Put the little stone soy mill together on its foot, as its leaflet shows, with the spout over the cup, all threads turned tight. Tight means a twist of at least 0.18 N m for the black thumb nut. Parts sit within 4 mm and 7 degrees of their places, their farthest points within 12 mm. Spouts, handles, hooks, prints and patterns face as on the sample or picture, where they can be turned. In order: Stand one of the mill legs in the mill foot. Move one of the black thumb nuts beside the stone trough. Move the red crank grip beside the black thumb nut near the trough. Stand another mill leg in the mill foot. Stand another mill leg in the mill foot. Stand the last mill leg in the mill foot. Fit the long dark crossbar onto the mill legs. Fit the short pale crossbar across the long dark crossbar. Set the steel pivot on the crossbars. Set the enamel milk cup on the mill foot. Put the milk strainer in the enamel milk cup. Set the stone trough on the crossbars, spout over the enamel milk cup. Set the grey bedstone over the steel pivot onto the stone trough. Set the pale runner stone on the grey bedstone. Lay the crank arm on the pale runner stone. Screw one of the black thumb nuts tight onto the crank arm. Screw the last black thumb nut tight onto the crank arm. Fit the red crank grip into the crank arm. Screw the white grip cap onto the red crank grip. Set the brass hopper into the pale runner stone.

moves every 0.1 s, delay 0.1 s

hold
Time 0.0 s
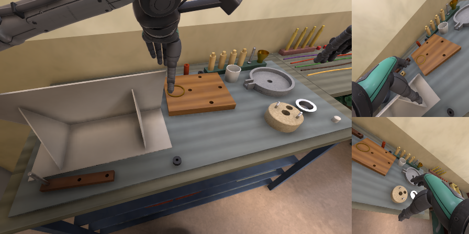C548 R592547328500600500497500600096t515488623i521606624m504606625r487607622l472604602e627510226 L499556336500600499504499400096t515512623i521394624m504394625r487393622l472396602e418527291 E498539

E498492
E495474
E492458
E492458
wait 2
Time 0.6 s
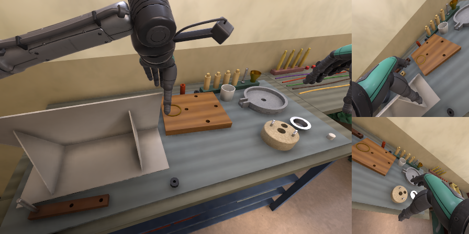C542 R590549328500600500495500600096t515488623i521606624m504606625r487607622l472604602e627513228 L497558335500600499506499400096t515512623i521394624m504394625r487393622l472396602e417529288 E497533

hold
hold
hold
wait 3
R503499502501501501500
R507498507502501502500e503510503
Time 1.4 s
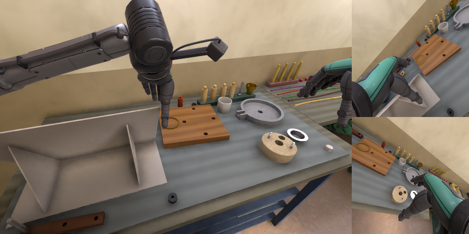C537 R589551329500600500494500600096t515488623i521606624m504606625r487607622l472604602e627514229 L495559334500600499507499400096t515512623i521394624m504394625r487393622l472396602e416531286 E496529

R513498512502502504500e505518506
R517499517503503506500e506525510
R519501521503503507500e506530513
R519503526504503508500e504533520
R516508531503502508500e501536525
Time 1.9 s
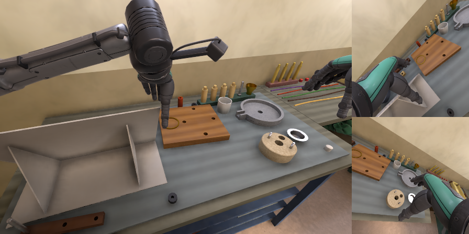C537 R597551337490599505499495600096t515488623i521606624m504606625r487607622l472604602e630524232 L495559334500600499507499400096t515512623i521394624m504394625r487393622l472396602e416531286 E496529

R511512536502501508500e498537533
R503516539500500507500e493535538
R493516543500498505500e487529544
R482516545499496502500e481524550
R472512546499494500500e476515551
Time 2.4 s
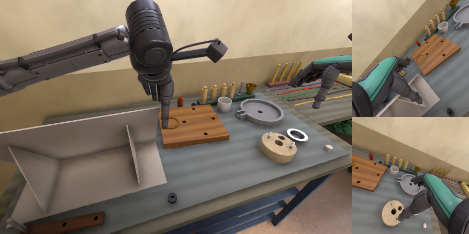C537 R599557355478597506500494600096t515488623i521606624m504606625r487607622l472604602e627542251 L495560334500600499507499400096t515512623i521394624m504394625r487393622l472396602e416531286 E496529

R463508544499493497500e472507550
R458502541499492494500e468499548
R456497536499492492500e466493544
R457492531500493491500e467488537
R461489525501494491500e469486532
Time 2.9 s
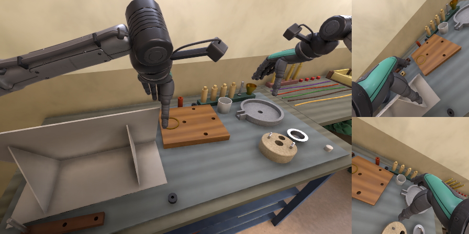C537 R578561378484599499485498599096t515488623i521606624m504606625r487607622l472604602e611545277 L495559334500600499507499400096t515512623i521394624m504394625r487393622l472396602e416531286 E496529

R467487520501494491500e472484525
R473487515501495491500e476485518
R479488510501497493500
R487492506501498496500
R494496503501499498500
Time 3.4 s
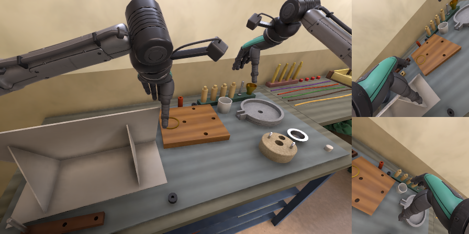C537 R564555387499600499476501597096t515488623i521606624m504606625r487607622l472604602e597537290 L495559334500600499507499400096t515512623i521394624m504394625r487393622l472396602e417531286 E496529

hold
hold
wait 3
Ri501500500r500492501l500499501
Ri502500500m501500500r500462496l502480507
Rm502500500r502437471l505448499
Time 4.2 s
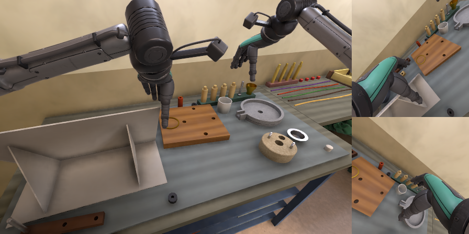C537 R563554388500600500476500597096t515488623i521606624m504606625r487607622l472604602e595537291 L495559334500600499507499400096t515512623i521394624m504394625r487393622l472396602e416531286 E496529

Ri502500500m502500500r502445450l507437471
Rr502472451l505457452
Rr501495472
Rl501500484
Rr500501497l501500498
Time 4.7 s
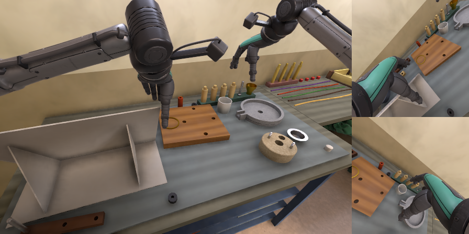C537 R563554388500600500476500597096t515488623i524605624m506606625r490540570l478538565e595537291 L495559334500600499507499400096t515512623i521394624m504394625r487393622l472396602e416531286 E496529

Rt500505501i500492501m500494500r500500498l500500497 L498497499
Rt500511501i500486501m500489500 L493492498
Rt500511501i500486501m500488500l500501497 L486485496500501500500
R500499499t500513500i500489500m500488500 L477477494
Rt500512500i500489500m500488500 L468471493500502500500
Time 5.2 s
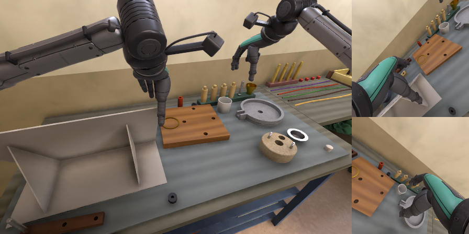C537 R563554388500600500476500597087t515495624i524594626m506599625r490540566l478539560e595537291 L493557333500600499507499400096t515512623i521394624m504394625r487393622l472396602e414530285 E496529

Rt500513500i500489500m500488500 L461470491500503500500
Rt500513500i500489500m500488500 L456473490
Rt500512500i500488500m500488500 L454477489500502500500e467495473
Rt500510500i500493500m500488500 L453479489500503500500
Rt500509500i500494500m500495500 L452479489500503501500
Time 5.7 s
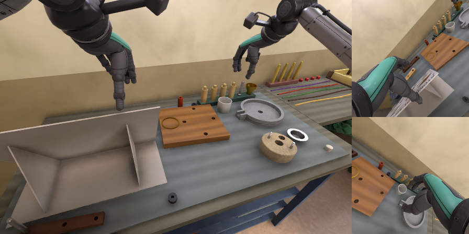C537 R563554388500600500476500597050t515514624i524578626m506580625r490540566l479539559e596537291 L474543329500600500503500400096t515512623i521394624m504394625r487393622l472396602e399527274 E496529

Rt500502500i500497500m500495500 L452479489500503501500
Rt500503500 L452479489499503500500
Rt500503499i500497499m500497499 L452479489499503500500
Rt501515497i499492498m500492498r500500498l500500498 L452479489500502500500
Rt500502500i500498500m500498500r501500500l501500500 L452480489500502501500e484498470
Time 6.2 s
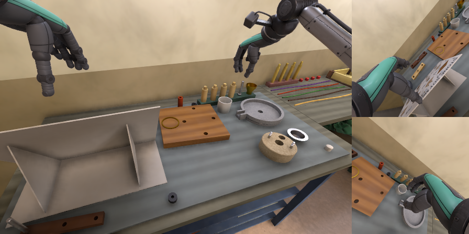C538 R563554388500600500476500597031t515523624i524569625m506570625r490540566l479539559e596537290 L447531323500600500497500400096t515512623i521394624m504394625r487393622l472396602e385528258 E496529

Rt501509498i499496499m500495499r500500498l500500499 L452480489500503501500
Rt499493502i500505501m500504501r500500501l500500501 L453480489500503500500
Rl500500501 L453480489500502500500
Ri501504501 L457481490500502500500
Rt500497500 L464484491500502500500
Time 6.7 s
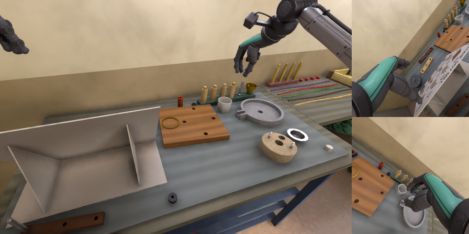C537 R563554388500600500476500597023t515529624i523567625m506567625r490540565l478539559e596537291 L424522318500600500493500400096t515512623i521394624m504394625r487393622l472396602e378528244 E496529

L473488493500502501500
L482492496
L490496498
hold
hold
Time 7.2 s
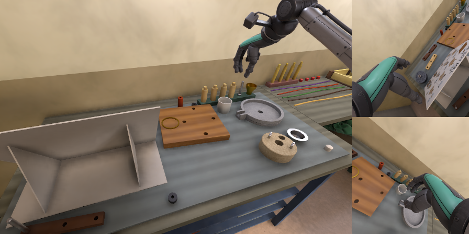C537 R563554388500600500476500597030t515524624i524569625m506569625r490540566l479539560e596537291 L409515314500600500489500401096t515512623i521394624m504394625r487393622l472396602e377528239 E496529

hold
hold
Li501500500r500508501l500502501
Li502500500m501500500r500538496l502520507
Lm502500500r502563471l505552498
Li502500500r502555450l507562471
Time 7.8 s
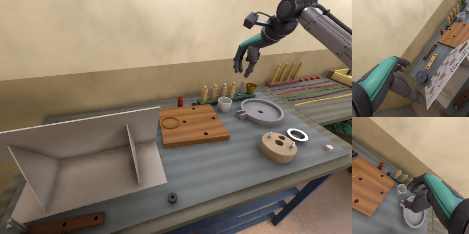C537 R563554388500600500476500597030t515524624i524569625m506569625r490540566l479539560e596537290 L408515314499600500490500401096t515512623i522395624m504394625r487417621l473407607e377528239 E496529

Lr502528451l505543452
Lr501505472
Ll501501484
Lr500499497
Lr500500498l501500498 B502497504
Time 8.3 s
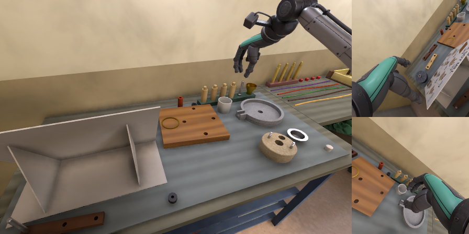C537 R563554388500600500476500597030t515524624i524569625m506569625r490540566l479539560e596537291 L409515314499600500490500401096t515512623i524395624m506394625r490460568l479462562e377528239 E496529

Ll500500498 B509487516
B519474533
L504499503499500500500l500499499 B528463547
Ll500499499 B532457554
B533457555
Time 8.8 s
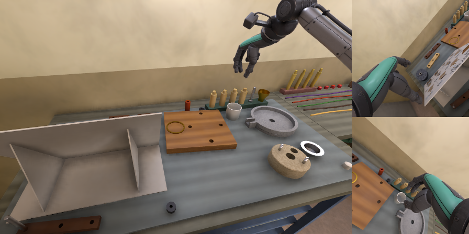C537 R563554388500600500476500597030t515524624i524569625m506569625r490540566l479539560e595537288 L408515314500600500490500401096t515512623i524395624m506394625r490460566l479461561e376528241 E496529

B529462549
B521473536
B510486519
hold
hold
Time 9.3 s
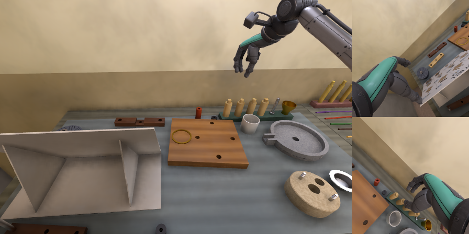C538 R563555387500600499476501597030t515524624i524569625m506569625r490540566l479539560e595536289 L409515314499600499490499401096t515512623i524395624m506394625r490460566l479461560e376528238 E496529

hold
hold
hold
hold
hold
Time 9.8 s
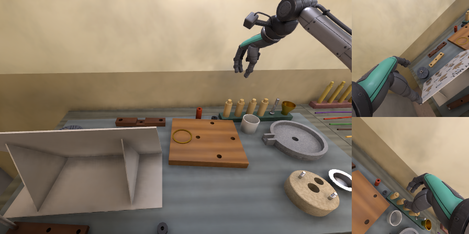C538 R563554388500600500476500597030t515524624i524569625m506569625r490540566l479539560e595537290 L409515314500600499490499401096t515512623i524395624m506394625r490460566l479461560e377528239 E496529

hold
R500500499 L500501499
R500507501e498514503 L500507501e501510506
R500517502499500500500e496528507 L500515503499500500500e501522513
R500526502e496540509 L500524504e501533518
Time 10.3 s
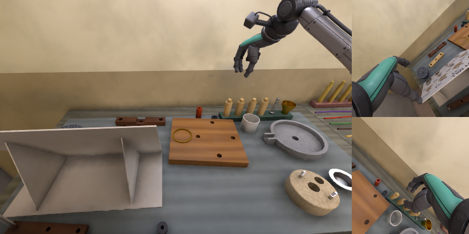C538 R564554388500600500476500597030t515524624i524569625m506569625r490540566l479539560e595538291 L409516314500600500490500401096t515512623i524395624m506394625r490460566l479461560e377528240 E496529

R500529502e498543508 L500528503e500536515
R500530501e499542507 L500529501e499535511
R500524499e499536507 L500524499e500531511
R501518499e500531507 L500519498e500527512
R500518499e500531508 L500518499e501527513
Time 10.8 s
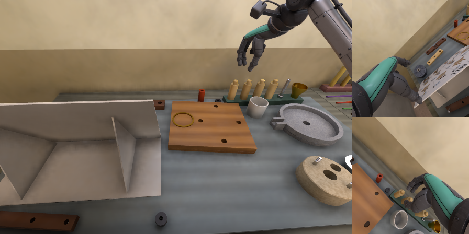C541 R564555381500600499475501597030t515524624i524569625m506569625r490540566l479539560e595545288 L409516308500600499490499401096t515512623i524395624m506394625r490460566l479461560e378532240 E496529

R500520500e499533508 L500520499e501529515
R500519500e498533508 L500520499e501527513
R500514499e498531509 L500516498e500522509
R500507497501500500500e497528510 L500508496e500517511
R501499497e496516507 L501501496501500500500
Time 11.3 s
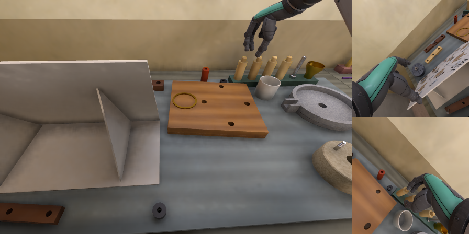C546 R565549373500600499476501597030t515524624i524569625m506569625r490540566l479539560e595545284 L409509300500600499490499401096t515512623i524395624m506394625r490460566l479461560e378529238 E496529

R500495499e497504503 L501498498
R500496499
hold
hold
R500506506
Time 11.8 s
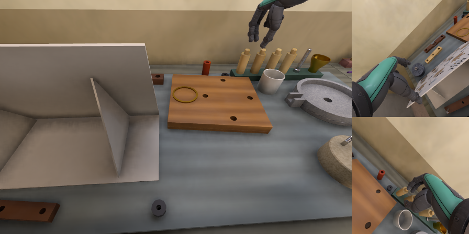C546 R565545372500600500476500597030t515524624i524569625m506569625r490540566l479539560e594546285 L410506298500600500489500401096t515512623i524395624m506394625r490460566l479461560e378528239 E496529

R500508512
R499512519500501500500
R498514524
R498512521500501500500
R499508513
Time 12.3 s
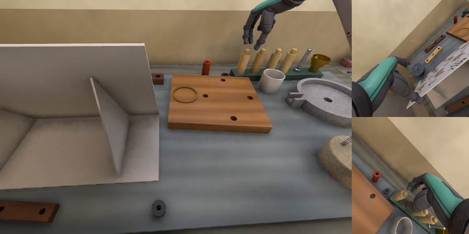C546 R564550380500600499477501597030t515524624i524569625m506569625r490540566l479539560e590545287 L410506298500600500489500401096t515512623i524395624m506394625r490460566l479461560e378528239 E496529

R500504506
hold
hold
hold
hold
R499505499
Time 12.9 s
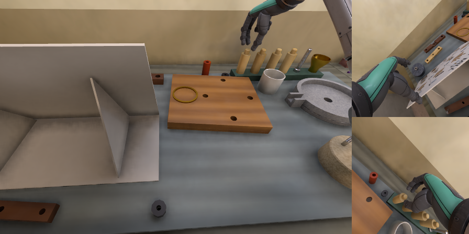C546 R564552382500600500477500597030t515524624i524569625m506569625r490540566l479539560e588544288 L410506298500600500489500401096t515512623i524395624m506394625r490460566l479461560e378528239 E496529

R498511498t500503500i500497500m500498500
R499513499t500505500i500495500m500495500
R500510499i500495500
R500505500t500504500i500494500m500495500
Rt500504500i500494500m500495500
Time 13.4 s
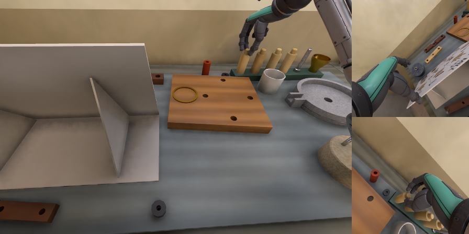C546 R564557382500600500477500597021t515529624i524564626m506565625r490540566l479539560e589547287 L410506298500600500489500401096t515512623i524395624m506394625r490460566l479461560e378528239 E496529

Ri500494500m500495500
R500500499t500504500i500494500m500495500
Rt500499500i500494500m500501500
Ri500494500
Rt500505499i499497499m500497499
